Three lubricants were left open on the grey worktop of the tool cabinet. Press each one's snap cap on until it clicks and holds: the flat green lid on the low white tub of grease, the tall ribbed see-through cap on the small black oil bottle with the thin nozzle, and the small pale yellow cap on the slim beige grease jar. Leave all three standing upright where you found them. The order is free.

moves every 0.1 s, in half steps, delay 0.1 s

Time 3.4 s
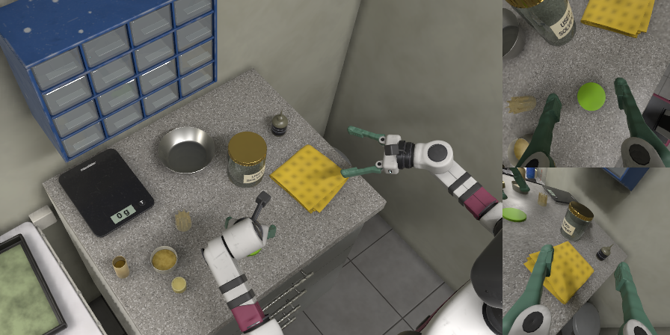C557 R573786444409533526518476595100e660772383 L516802398510584553598500482088e528771314

R500536500e501540502 L500538500e500540500
R500530500e504538503 L500530500e498538501
R500518500e505526504 L500516500e496528502
hold
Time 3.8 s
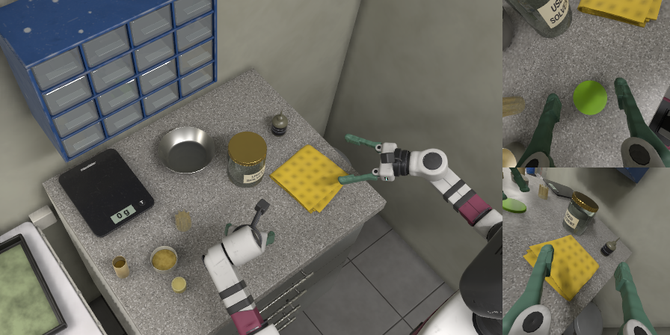C557 R573793444409533526518476595100e660780384 L516808398510584553598500482088e528779314

hold
hold
hold
hold
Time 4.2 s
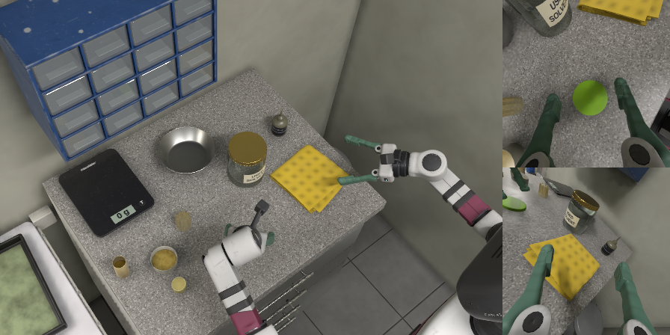C557 R573793444409533526518476595100e660780384 L516808398510584553598500482088e528779314

L500516500
L502528499
L501530497
L501526497500500500488
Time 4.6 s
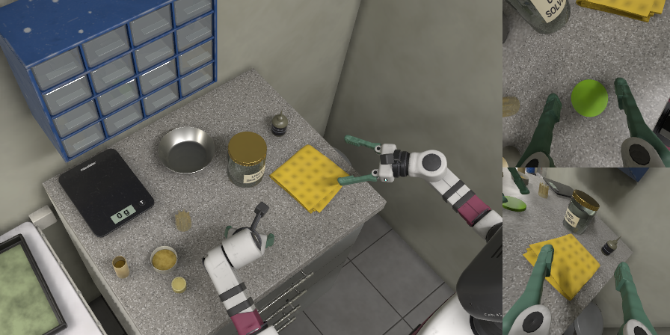C557 R573793444409533526518476595100e660780384 L516813398510584553598500482088e529780313

L500518500
L500510500
hold
hold
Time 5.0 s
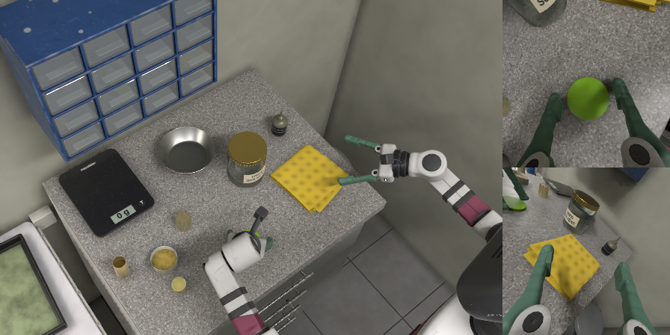C557 R573793444409533526518476595100e660780384 L516816398510584553598500482076e530781313

hold
L500500500500500500460
L500500500500500500460
L500500500501500502460
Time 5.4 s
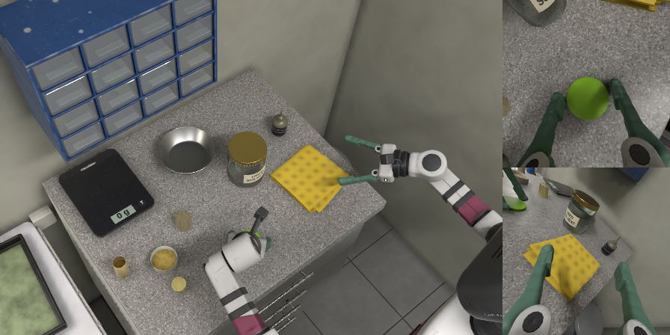C557 R573793444409533526518476595100e660780384 L516815398510584553598500482069e530781313

L500500500500500500490
L500500500500500500490
L500500500500500500490
L500500500
